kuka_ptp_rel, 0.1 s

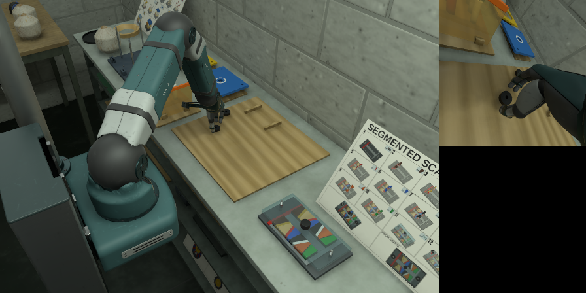R joints -41 61 91 -9 0, 527 421 39, 0 0 -100, 76 65 0, 47, tips 15 16 124, 24 77 125, 6 78 125. Torso joints 789. Base. Camera -55 -600 939, 38 65 -65, 86 -52 -2

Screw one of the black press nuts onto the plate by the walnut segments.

PTP_REL {A1 0.02, A2 0.72, A3 -0.48, A4 -0.24, A5 -0.01}
GRIP(46.7)
